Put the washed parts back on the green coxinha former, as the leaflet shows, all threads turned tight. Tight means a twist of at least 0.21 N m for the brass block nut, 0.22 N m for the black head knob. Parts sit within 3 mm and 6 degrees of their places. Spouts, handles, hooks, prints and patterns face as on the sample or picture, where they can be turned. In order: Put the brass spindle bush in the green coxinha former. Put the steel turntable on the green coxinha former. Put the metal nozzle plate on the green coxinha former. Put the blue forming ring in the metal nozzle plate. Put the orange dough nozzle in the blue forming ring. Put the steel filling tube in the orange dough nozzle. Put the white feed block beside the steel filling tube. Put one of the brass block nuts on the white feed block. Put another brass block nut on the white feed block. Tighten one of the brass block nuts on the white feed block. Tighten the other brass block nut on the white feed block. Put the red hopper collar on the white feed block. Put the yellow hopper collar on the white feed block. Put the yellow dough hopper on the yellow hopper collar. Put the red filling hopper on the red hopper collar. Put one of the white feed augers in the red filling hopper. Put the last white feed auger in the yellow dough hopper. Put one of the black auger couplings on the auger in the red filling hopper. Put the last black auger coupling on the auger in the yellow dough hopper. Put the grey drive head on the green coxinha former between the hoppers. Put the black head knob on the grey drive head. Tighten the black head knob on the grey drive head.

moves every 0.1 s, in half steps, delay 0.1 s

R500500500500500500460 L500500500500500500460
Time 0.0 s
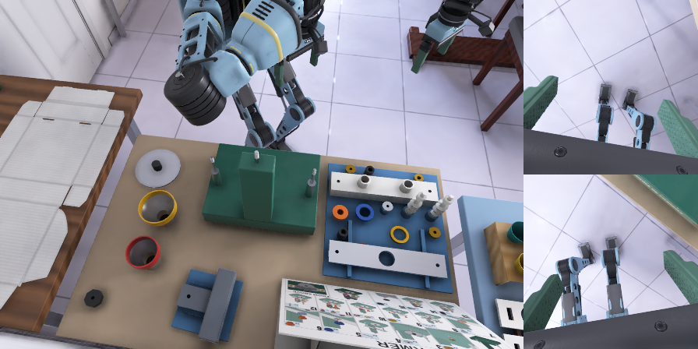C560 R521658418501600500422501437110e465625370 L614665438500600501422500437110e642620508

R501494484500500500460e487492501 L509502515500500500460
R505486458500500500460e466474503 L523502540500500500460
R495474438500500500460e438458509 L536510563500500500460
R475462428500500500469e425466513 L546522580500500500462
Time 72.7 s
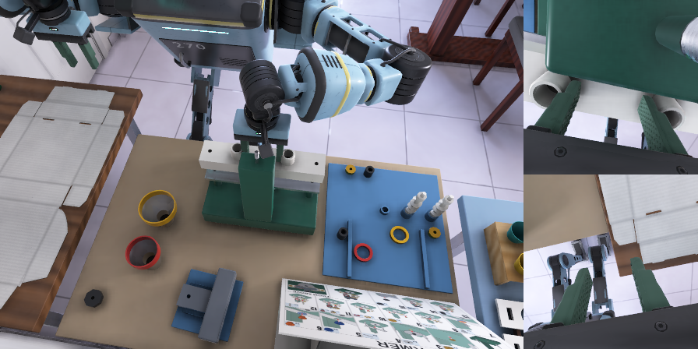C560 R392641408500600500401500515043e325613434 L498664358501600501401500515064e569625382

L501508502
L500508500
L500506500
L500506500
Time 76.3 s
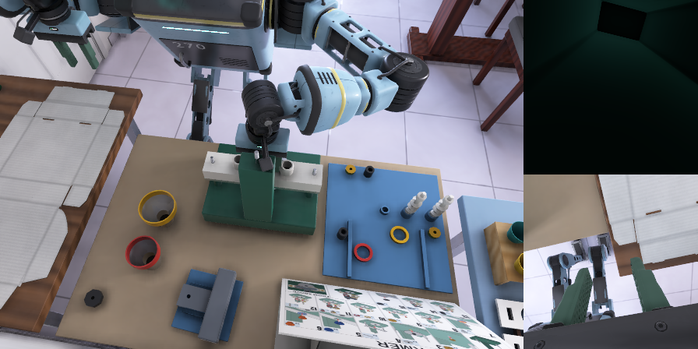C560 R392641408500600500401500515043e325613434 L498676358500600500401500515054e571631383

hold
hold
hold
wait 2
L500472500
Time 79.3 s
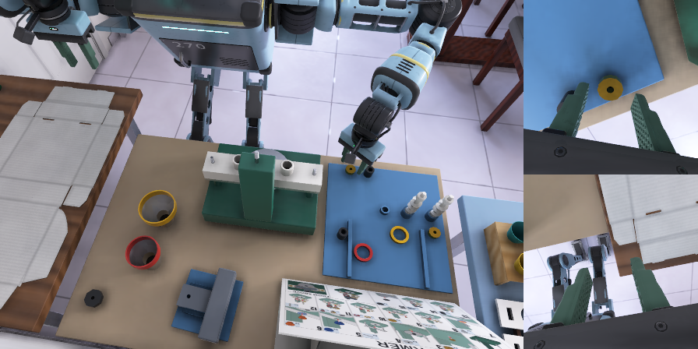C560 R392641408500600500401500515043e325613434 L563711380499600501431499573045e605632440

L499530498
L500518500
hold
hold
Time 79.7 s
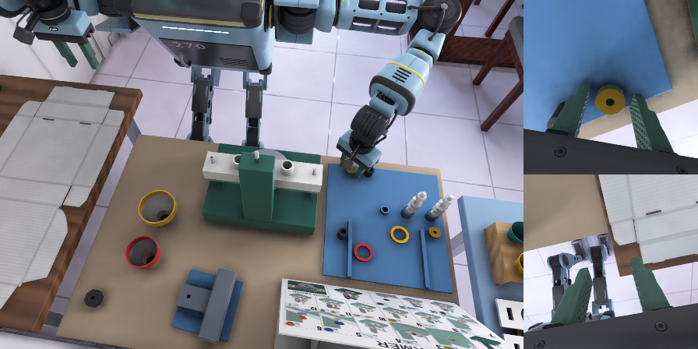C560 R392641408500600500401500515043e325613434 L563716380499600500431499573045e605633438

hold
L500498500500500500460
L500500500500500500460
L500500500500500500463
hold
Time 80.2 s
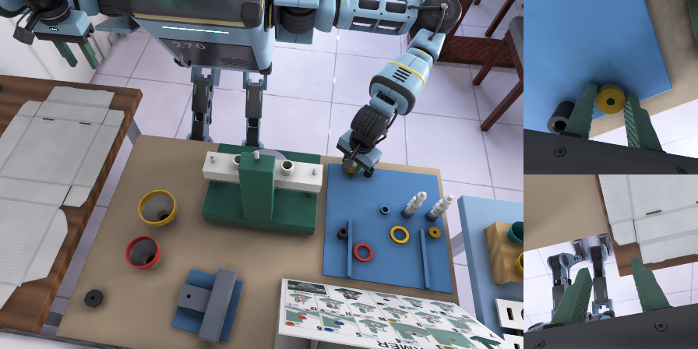C560 R392641408500600500401500515043e325613434 L563716380499600500431499573030e605633438

L500488500
L500466500
L488444499500496500500e503498507
L467432496500492500500e498504492
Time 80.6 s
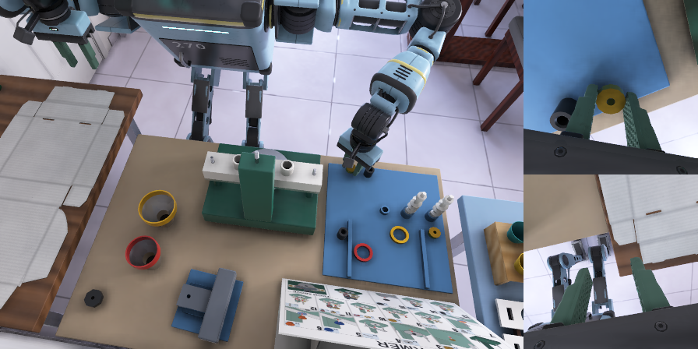C560 R392641408500600500401500515043e325613434 L563713380499600500431499573029e605632439

L446430492500490500500
L430432491500488500500
L421436491502486499500
L417440488502486499500
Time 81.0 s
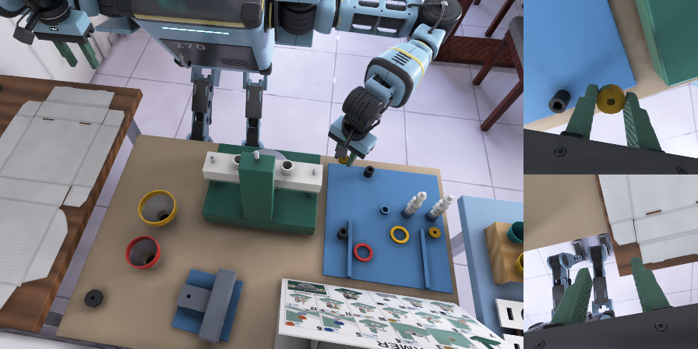C560 R392641408500600500401500515043e325613434 L553698378500600500426500568029e604633435

L414442487500486500500e474500417
L414444487498486501500
L413444490500486500500
L412448491501488502500
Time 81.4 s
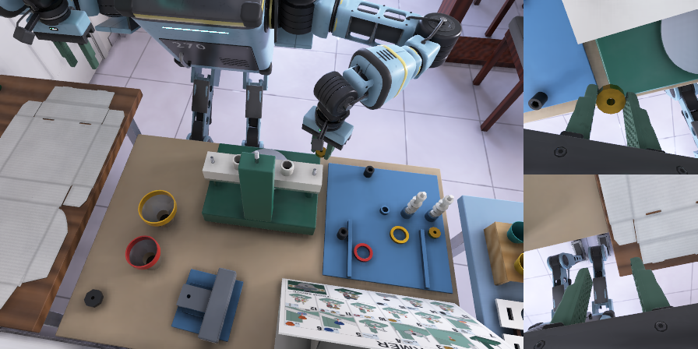C560 R392641408500600500401500515043e325613434 L535685375501600500420501559029e599633417

L410448487501488502500
L409452485501486502500
L409454485500486500500e428474417
L407458486500486500500
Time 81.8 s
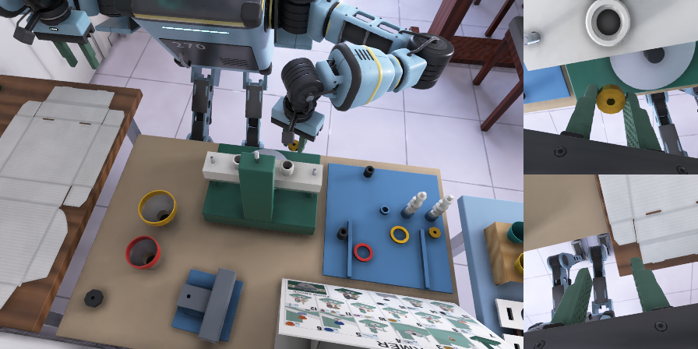C560 R392641408500600500401500515043e325613434 L516674372500600500414500551029e587632398

L404464483500486500500
L403470481501486502500
L400476480498486501500
L400484480498488501500e408482450
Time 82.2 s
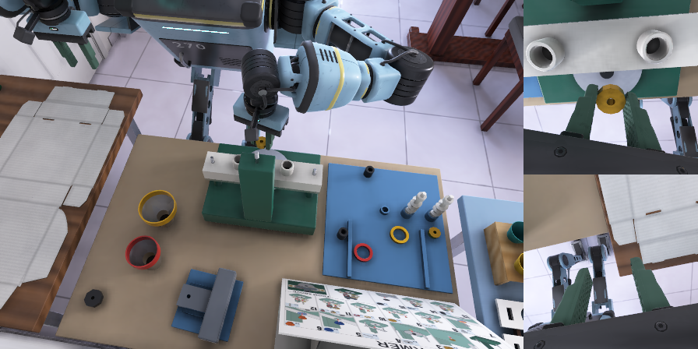C560 R392641408500600500401500515043e325613434 L495666369501600501409500542029e569627382

L403492481498488501500e412484459
L412500482500488500500e414490467
L429512485500490500500e432500477
L448522489499492503500e454504486
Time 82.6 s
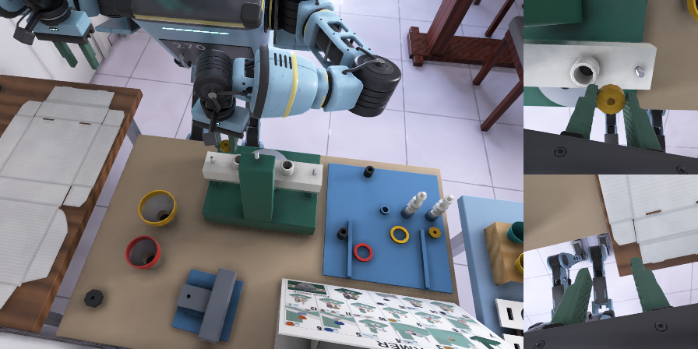C560 R392641408500600500401500515043e325613434 L475664364501600500406501533029e550623372

L471526494e474512492
L489514496500498500500
hold
L500498500
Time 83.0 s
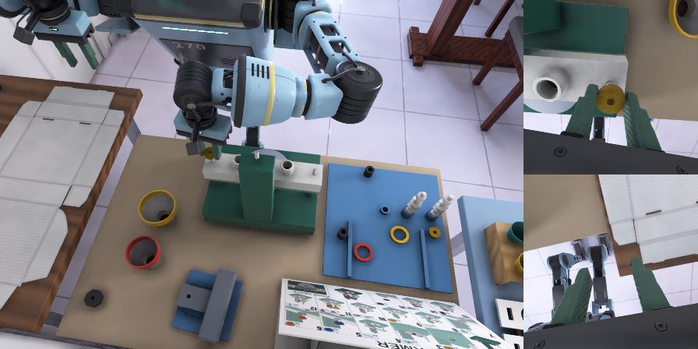C560 R392641408500600500401500515043e325613434 L467668363501600500404501529029e543625370

hold
L500502500
L501506502498500501500
L501510502
L502510499
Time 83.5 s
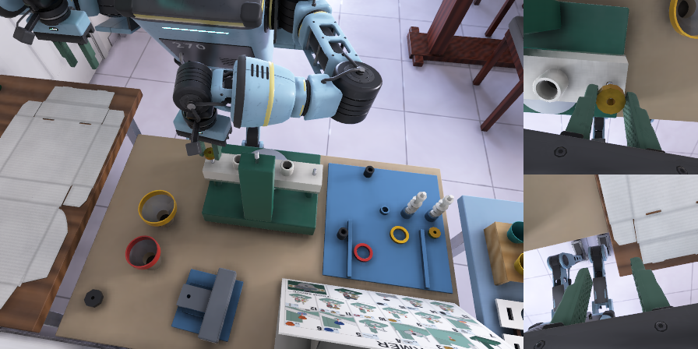C560 R392641408500600500401500515043e325613434 L467669363501600500404501529029e543625370

L502510499
L500510500
L500510500
L500510500
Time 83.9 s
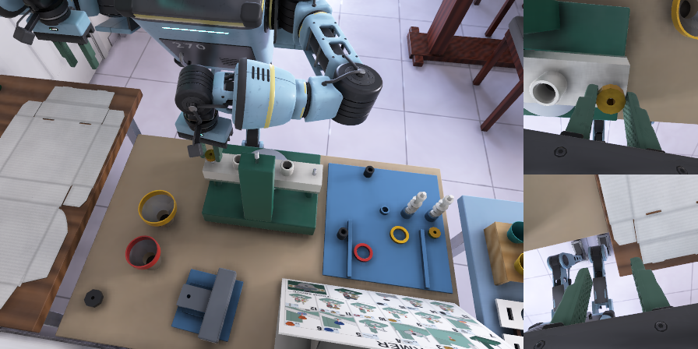C560 R392641408500600500401500515043e325613434 L468671363501600499404501529029e543626370

L500512500
L500512500
L500510500
L500510500
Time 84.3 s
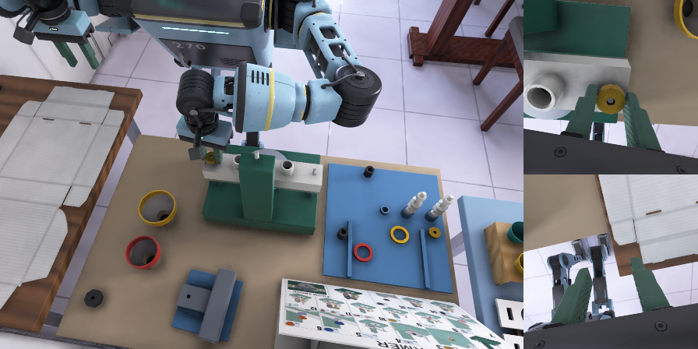C560 R392641408500600500401500515043e325613434 L467674363501600499404501529029e543628370

hold
L500500500
hold
hold
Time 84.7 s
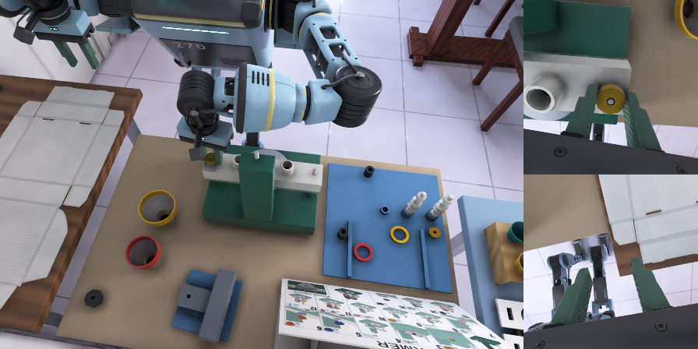C560 R392641408500600500401500515043e325613434 L468674363501600499404501529029e543628370

hold
hold
hold
L498500501500500500510
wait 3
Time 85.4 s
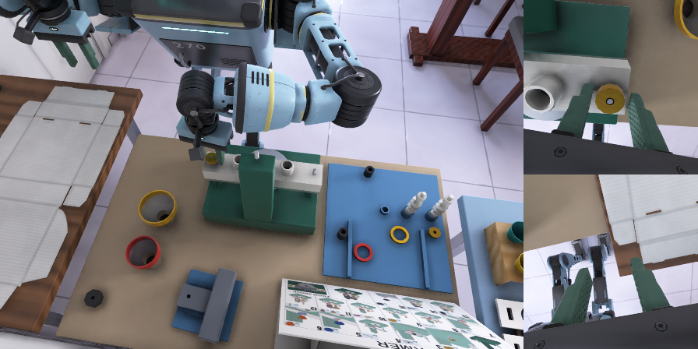C560 R392641408500600500401500515043e325613434 L467674363501600499404501529039e543628370

L502490499
L502468499
L508444498
L520426495500504500500
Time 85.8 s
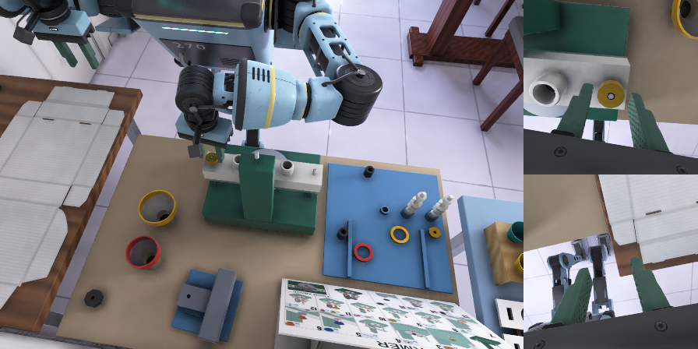C560 R392641408500600500401500515043e325613434 L468669363500600499404501529039e543627370

Re500500500 L543424489500506500500e534452517
L569434483500508500500e559448527
L589450478500508500500e573464534
L599466476502508499500
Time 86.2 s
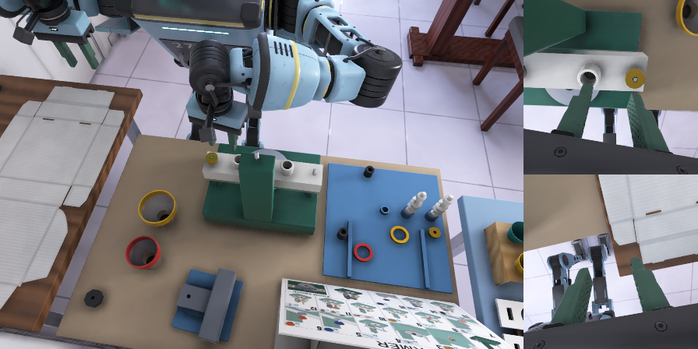C560 R392641408500600500401500515043e325613434 L479655360500600499406500534039e551617374

L603478474502508499500e579494540
L604488473500508500500e579494547
L604494473500508500500e573500547
L604502471499506498500e565514545
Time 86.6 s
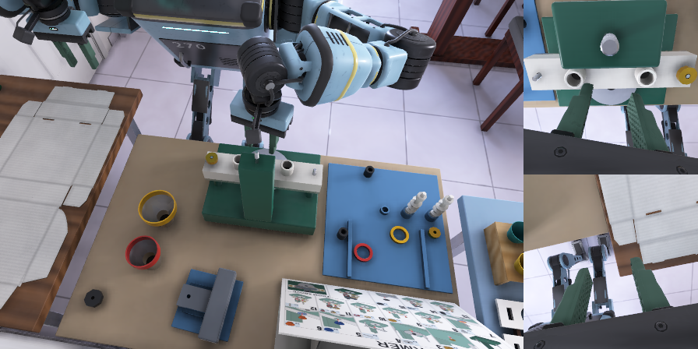C560 R392641408500600500401500515043e325613434 L501650355500600500408500539039e568615383

L605506469499506498500e558516544
L604510471499508498500
L604512471500508500500
L604518471500508500500
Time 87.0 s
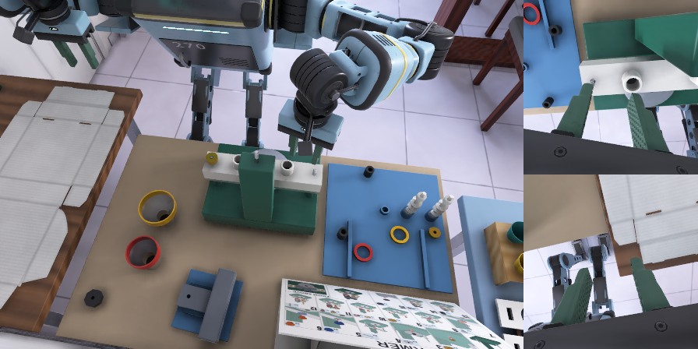C560 R392641408500600500401500515043e325613434 L523652349500600500410500544039e581618393

L603520469499508498500
L601524470499508498500
L600528473499508498500
L600530473500508500500e524512533
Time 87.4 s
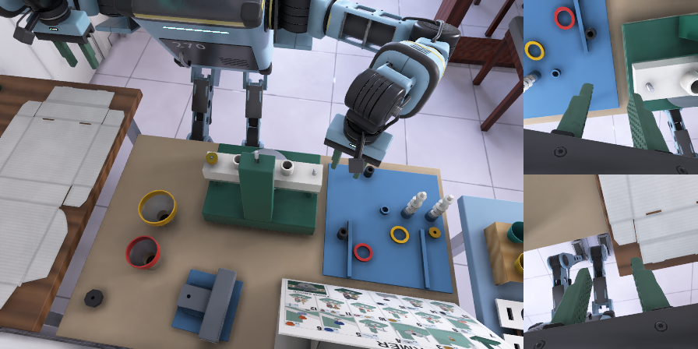C560 R392641408500600500401500515043e325613434 L545656343500600500413500550039e589623401

L600534473500508500500e520508528
L599536476499506498500
L598540478499506498500
L596542479499508498500
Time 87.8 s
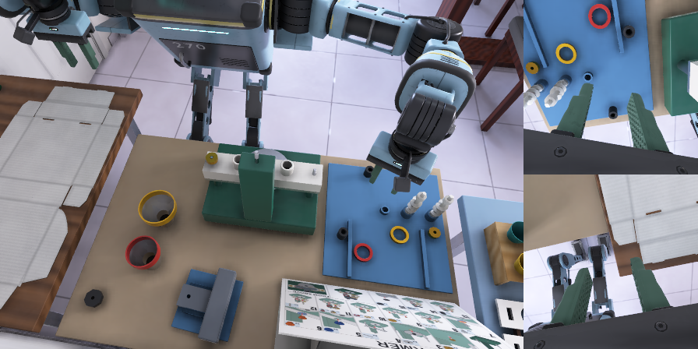C560 R392641408500600500401500515043e325613434 L567664338500600500416500554039e593626407

L596544479499508498500
L594548480500508500500
L591554482500508500500
L587560483499508498500
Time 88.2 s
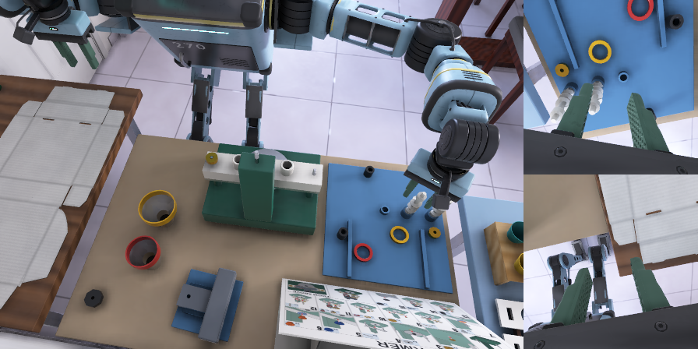C560 R392641408500600500401500515043e325613434 L587674334499600500419499559039e595629410

L584566485499508498500
L575574487499508498500
L566580489499508498500
L551588491500508500500
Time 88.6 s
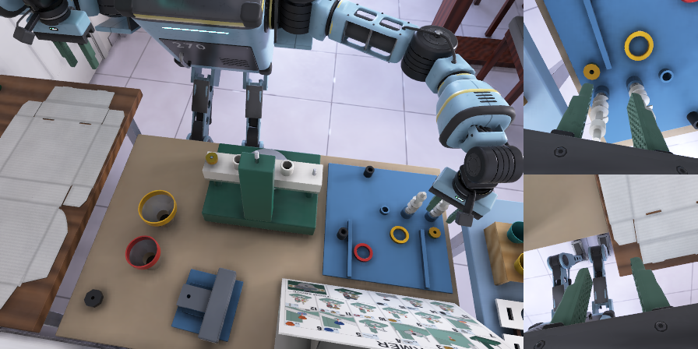C560 R392641408500600500401500515043e325613434 L605689331500600500423500564039e594633408

L534586493500506500500
L518576496499504498500
L508554498499504498500e493512494
L502526499
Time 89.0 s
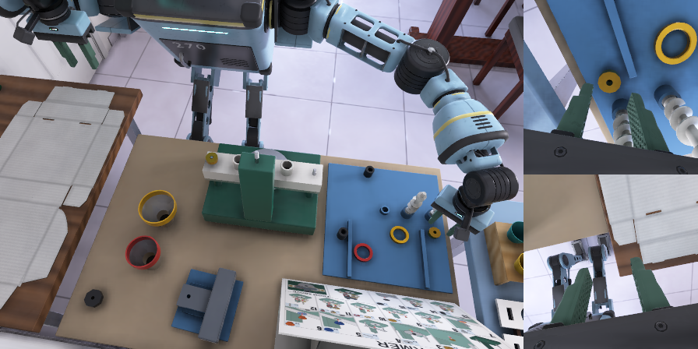C560 R392641408500600500401500515043e325613434 L611706330500600500426500567039e591639404

hold
hold
L500500500
L500502500
L500506500
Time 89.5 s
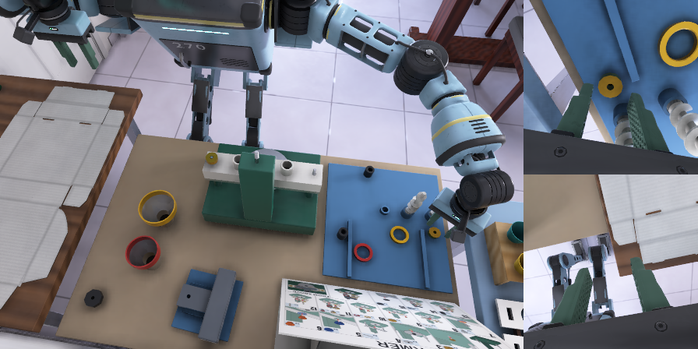C560 R392641408500600500401500515043e325613434 L612708330500600500426500567039e590639403

L499510498
L499512498501502502500
L500512500
L500510500
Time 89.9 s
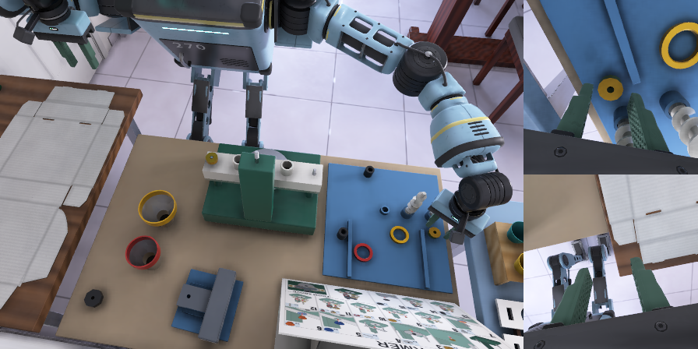C560 R392641408500600500401500515043e325613434 L611709330500600501426499568039e590640402

L500510500
L500510500
L500512500
L500512500
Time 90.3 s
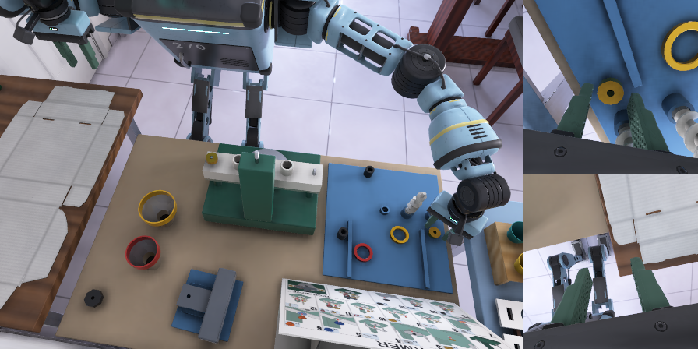C560 R392641408500600500401500515043e325613434 L612712330499600501427499568039e589641402

L500510500
L500510500
L500510500
L500512500
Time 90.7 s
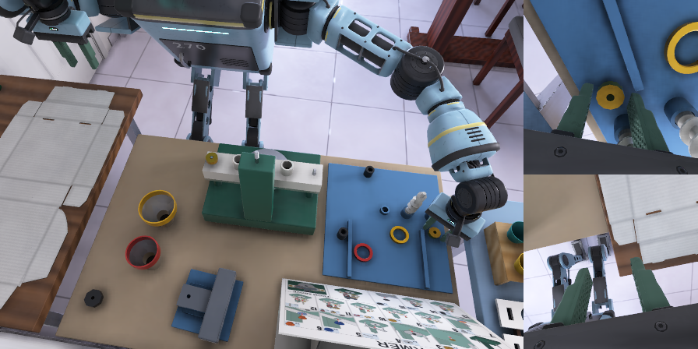C560 R392641408500600500401500515043e325613434 L611714330499600501427499568039e589642401

L500510500
hold
hold
hold
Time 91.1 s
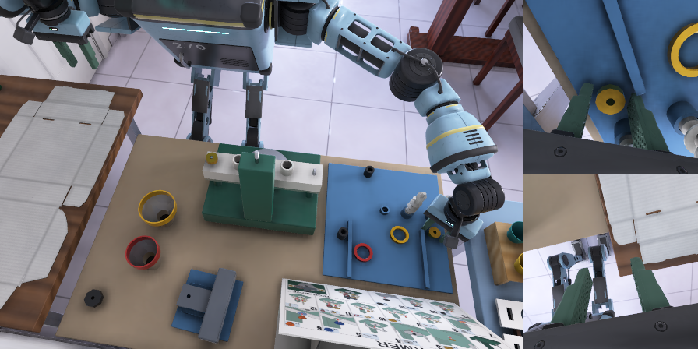C560 R392641408500600500401500515043e325613434 L611716330499600501427499568039e588643401

R500500500500500500496 L500500500500500500461
hold
hold
hold
R501500488500486500500 L500488500
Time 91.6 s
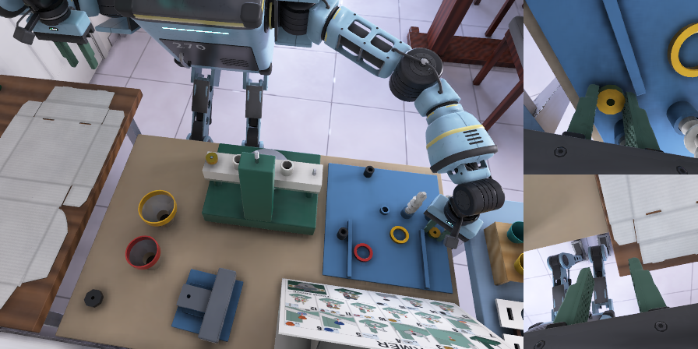C560 R392641408500600500401500515039e325613434 L611716330499600501427499568027e588643401

R507502463500458500500e511492481 L500466500
R513508443500436500500e520494466 L491446500500496500500
R518518434499426498500e521498464 L473432499500490500500
R519526432499422498500e525502459 L450430501500484500500
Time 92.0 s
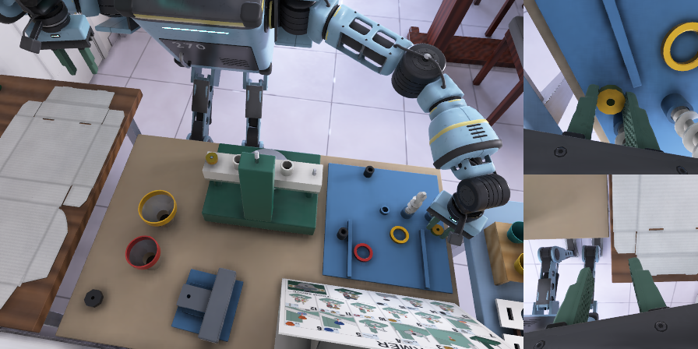C560 R394641401500600500401500488039e327612430 L611709330500600501426499567027e590640402

R521526433500420500500e529506453 L431432504500480500500
R529526434500420500500e533498453 L421438506500480500500
R534526436499420498500e536498454 L415442507501480502500
R540522439497420499500e539506451 L412444510501480502500
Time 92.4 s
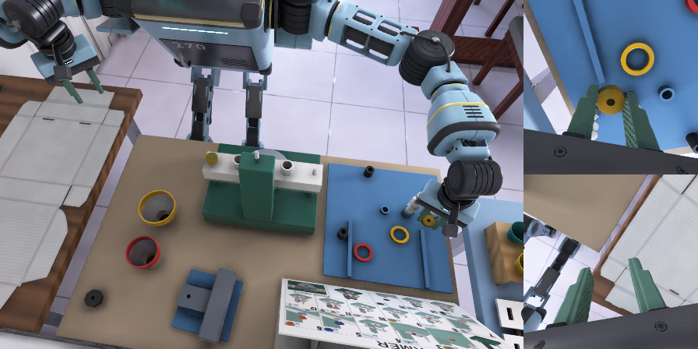C560 R399647387500600501424501435039e333613420 L597695330500600500418500557027e593635407

R550518446497420499500e543512447 L412446515501480502500
R558512453499420498500e553508444 L415446516501480502500
R565506460499420498500e555506448 L414446520501478502500
R570502470499420498500e557484458 L414448525501478502500
